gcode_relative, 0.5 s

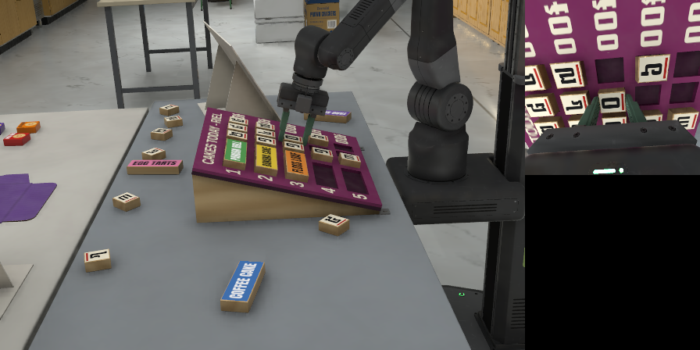R 423 98 888, 26 0 -97, -97 -1 -26, 45. Base. Camera 461 1640 1424, 2 -93 -38, -100 0 -5

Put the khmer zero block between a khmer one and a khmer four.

G91 G1 X0.2 Y0.4 Z0.3 A0.2 B0.1 C-0.3 S55.9
